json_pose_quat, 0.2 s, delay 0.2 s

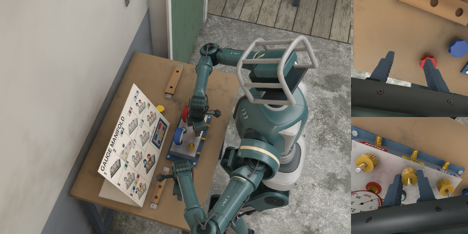R 313 2 75, 0 1 -100, -55 83 1, 27. L 295 285 62, 0 0 -100, 8 -100 0, 56. Base. Camera 80 984 1784, 17 -51 -85, -95 -30 -1
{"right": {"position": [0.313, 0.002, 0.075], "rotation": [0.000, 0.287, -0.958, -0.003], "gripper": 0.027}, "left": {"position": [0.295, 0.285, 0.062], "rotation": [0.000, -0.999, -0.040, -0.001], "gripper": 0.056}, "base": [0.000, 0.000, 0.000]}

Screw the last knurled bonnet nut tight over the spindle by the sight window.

{"right": {"position": [0.313, 0.002, 0.074], "rotation": [0.005, -0.156, -0.988, -0.004], "gripper": 0.000}}
